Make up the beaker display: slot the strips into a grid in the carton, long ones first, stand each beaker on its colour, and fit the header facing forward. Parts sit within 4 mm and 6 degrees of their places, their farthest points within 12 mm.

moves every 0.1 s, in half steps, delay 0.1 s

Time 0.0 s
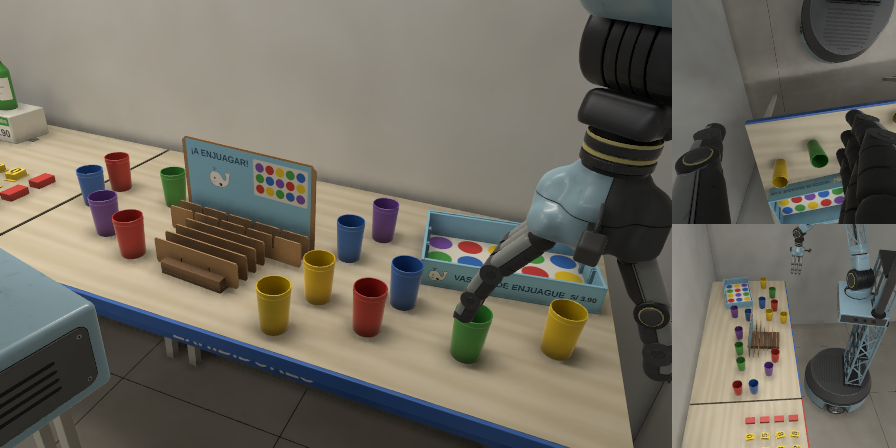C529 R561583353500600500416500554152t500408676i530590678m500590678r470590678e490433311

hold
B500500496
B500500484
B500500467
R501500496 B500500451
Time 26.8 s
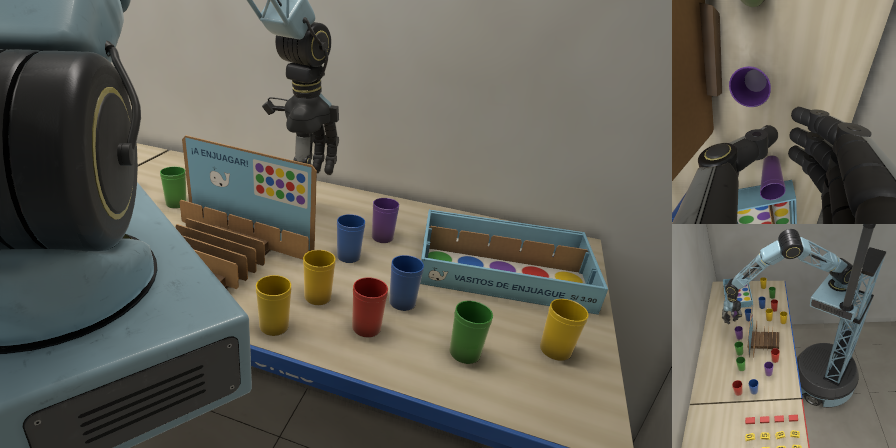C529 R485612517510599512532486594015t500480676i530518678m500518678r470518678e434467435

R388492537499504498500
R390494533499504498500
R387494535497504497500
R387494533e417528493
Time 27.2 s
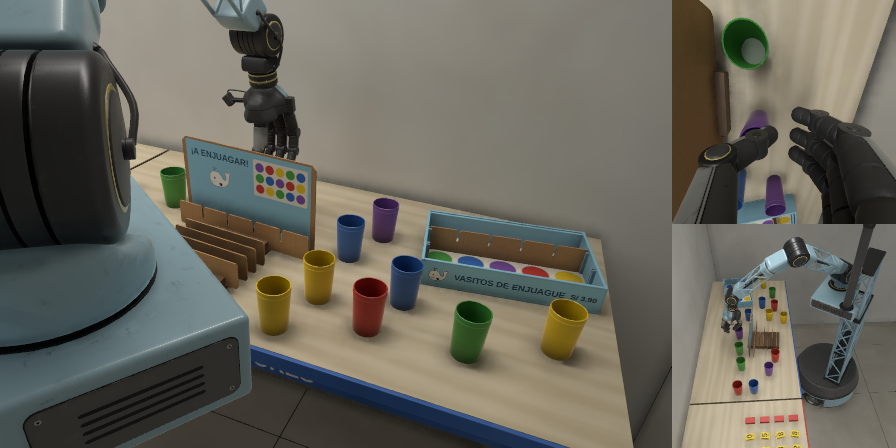C529 R462611524511599510534486593015t500480676i530518678m500518678r470518678e419470434

R389494531500504497500e420528493
R388496527500504497500
R384494522497504497500
R383496518
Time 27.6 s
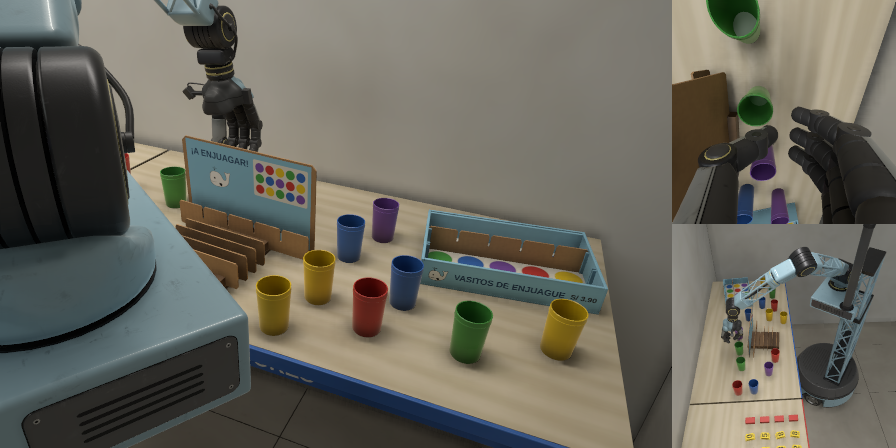C529 R443610529513599509536486592015t500480676i530518678m500518678r470518678e407474433

R384496512499504498500
R388498496497504497500
R393500476497504497500e431514469
R408502454499504498500e433496459
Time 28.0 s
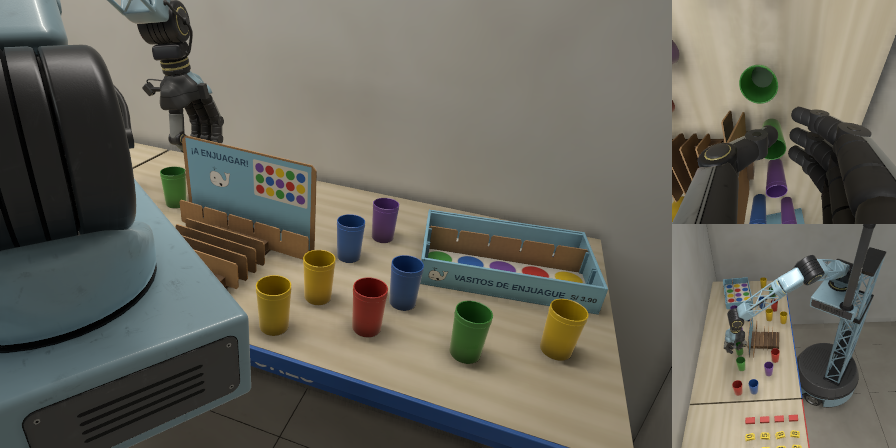C529 R417609529516599507539488591015t500480676i530518678m500518678r470518678e390479428

R435508424499504498500
R461514411499504498500
R475528412497504497500
R481538433
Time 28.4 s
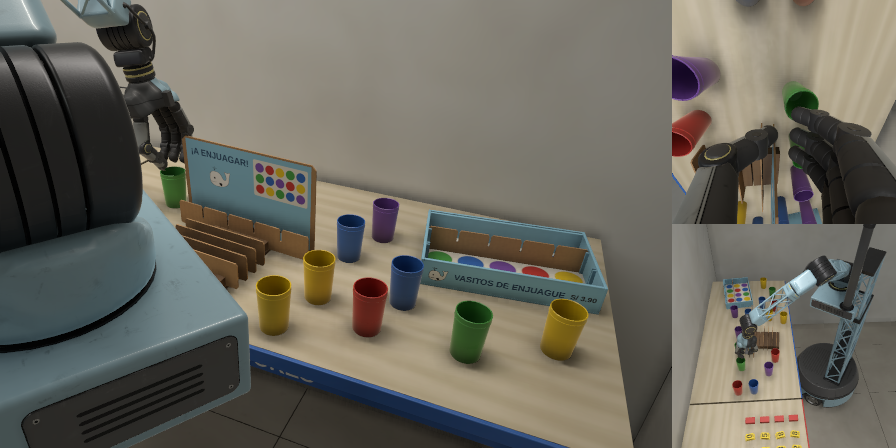C529 R407612513517598506541488590015t500480676i530518678m500518678r470518678e381475419

R488542463
R497534487
R502518499
hold
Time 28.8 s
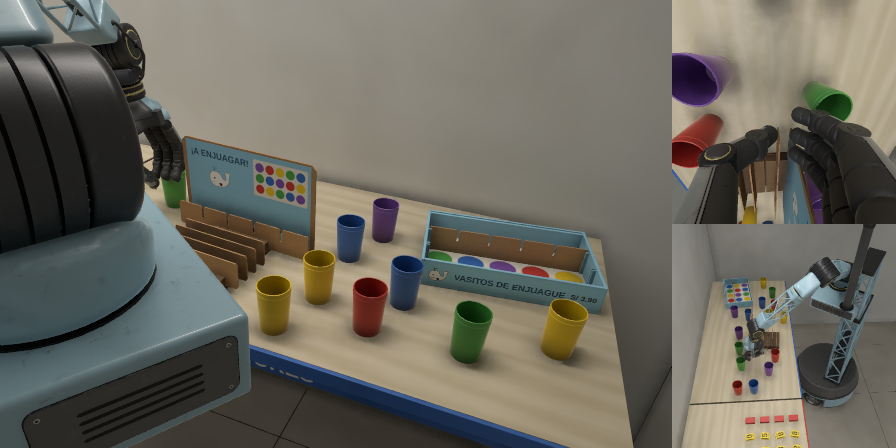C529 R406619509518598505542488590015t500480676i530518678m500518678r470518678e378476418

hold
hold
R512504493498502501500
R523512487
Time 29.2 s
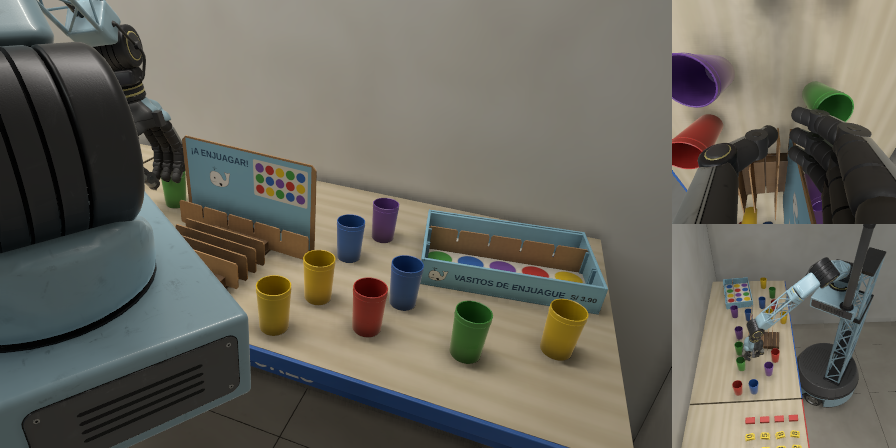C529 R405619509518598505542488590015t500480676i530518678m500518678r470518678e379476418

R533522483498502501500
R533530483
R533534483
R531534485e507512512
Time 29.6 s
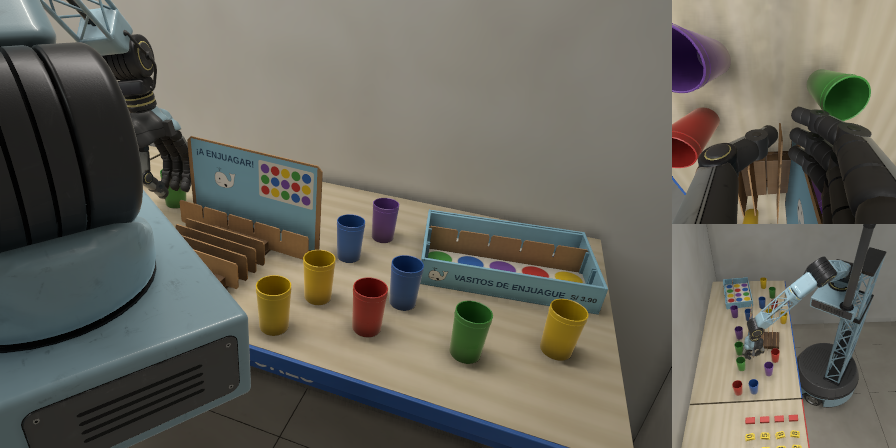C529 R412625505517598503543489590015t500480676i530518678m500518678r470518678e382477421

R533528483
R534522482
R536514484
R536508481
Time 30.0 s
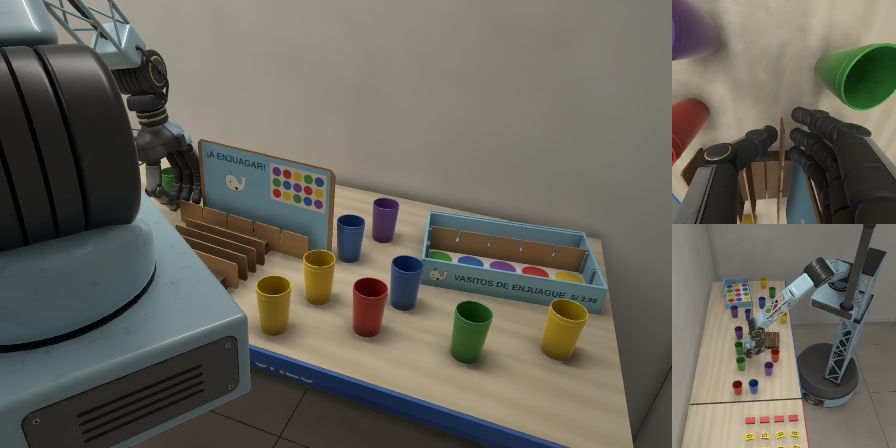C529 R418629502517598504543489590015t500480676i530518678m500518678r470518678e383478423

R534506482
R534506482
R531506485
R524504488
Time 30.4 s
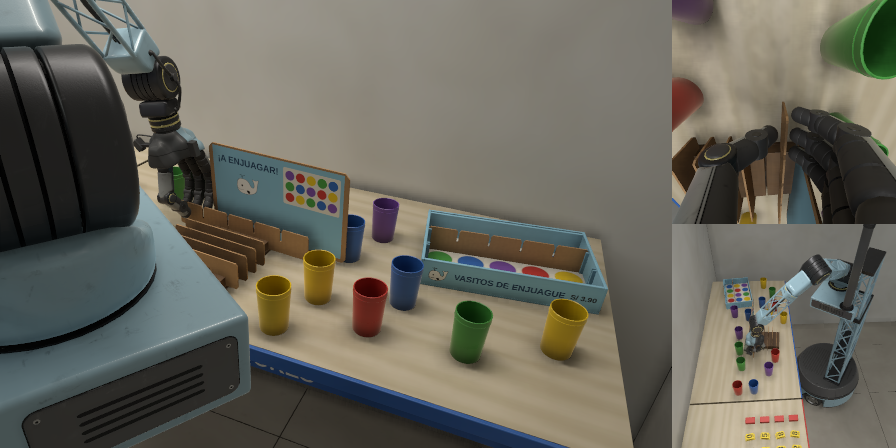C529 R425631499517598504543489590015t500480676i530518678m500518678r470518678e387476424

R513502494
R506500498
R500500500
Rt500501500i500498500m500498500r500497500
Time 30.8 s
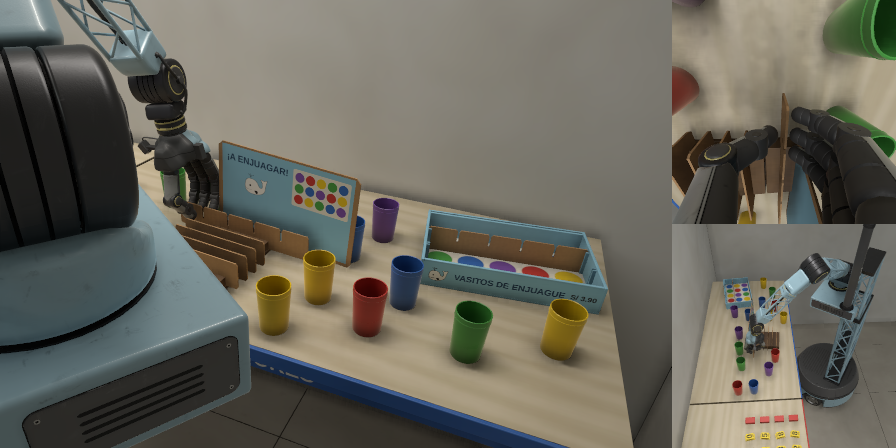C529 R428632498517598504543489590015t500480676i530518678m500518678r470518678e389475425

Rt500505500i500495500m500495500r500494500
Ri500495500m500495500
Rt500505500i500495500m500494500r500494500
Rt500505500i500495500m500494500r500494500
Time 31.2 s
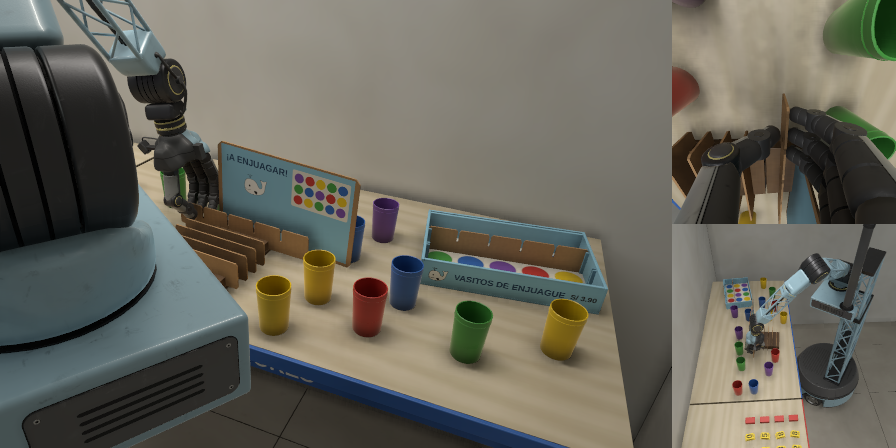C529 R427632498517598504543489590005t500484676i530513678m500513678r470512679e389476425

Rt500505500i500495500m500494500r500494500
Rt500505500i500495500m500499500r500499499
Rt500502499i500499499m500498499r500497498
Rt500506497i500497498m500496498r500494497
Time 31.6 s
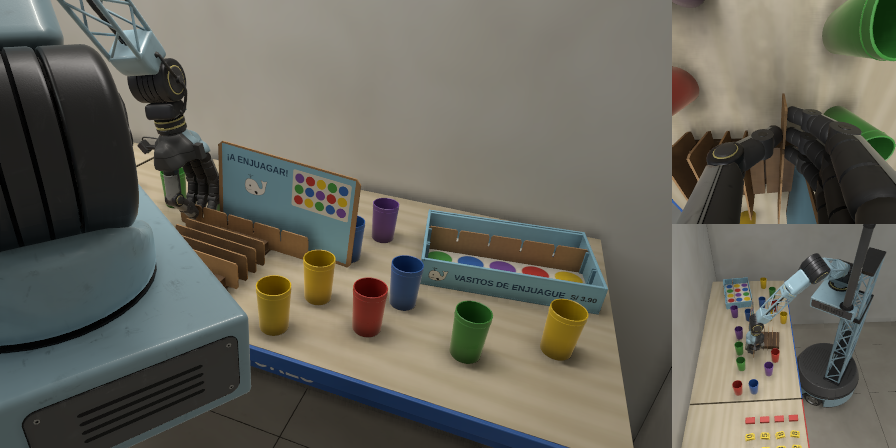C529 R427631498517598504543489590000t500487676i530510679m500510679r470511679e389475425

Rt500509495i500495497m500493497r500492497
Rt500510495m500493497r500492497
Rt500510495i500495498m500493497r500492497
hold
R498492501
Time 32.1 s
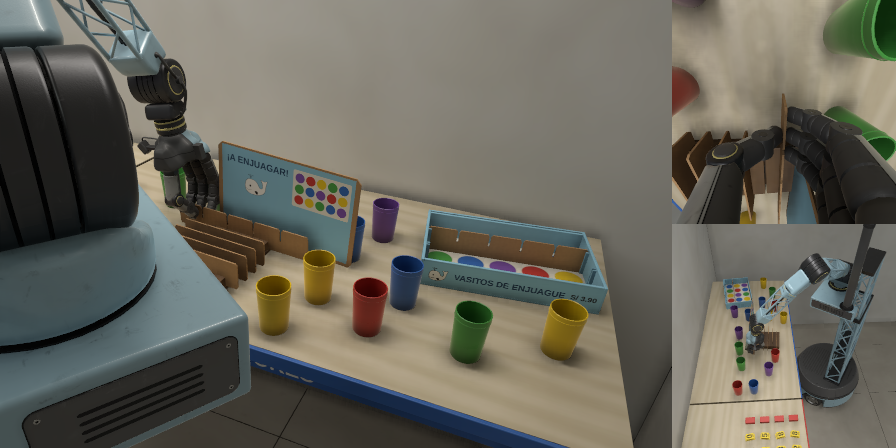C529 R427632498517598504543489590000t500488675i530509678m500509678r470509678e389476425

R494478502
R488464504
R487456506
R491446505e488476476
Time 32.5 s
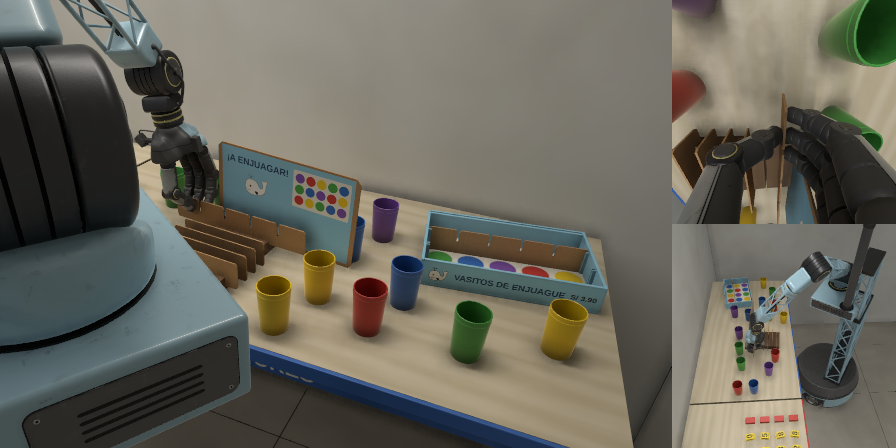C529 R426627499517598504543489590000t500488675i530509677m500509678r470509678e389473423

R495430504
R500412497
R508396494
R515386493
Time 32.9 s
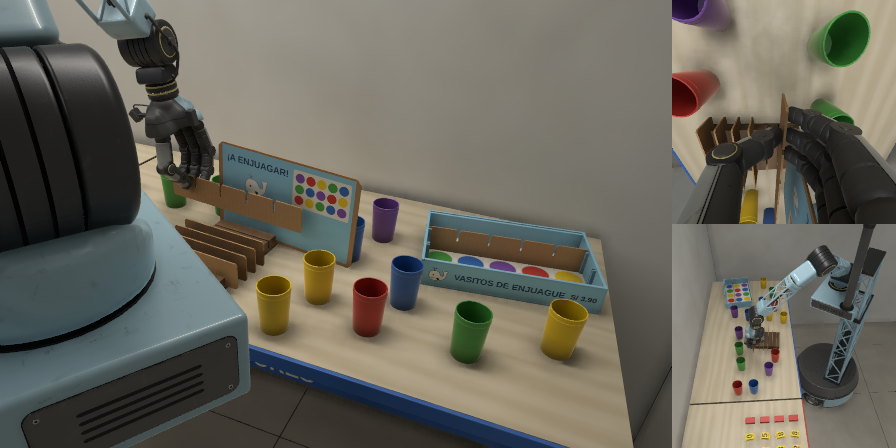C529 R425609499517598504543489590000t500488675i530509678m500509678r470509678e389462415

R521384488e517434448
R532388482497498500500e521436449
R544396475497496500500e529436450
R563410467e540438454
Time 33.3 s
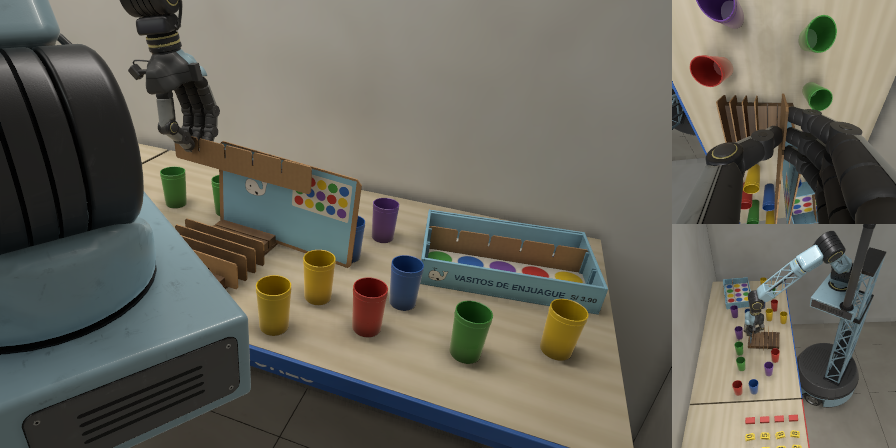C529 R430589496517599504542489590000t500488675i530509678m500509678r470509678e392452407

R582430459500496500500e548442461
R595452456500496500500e554452471
R606470460500494500500e557462484
R613484467
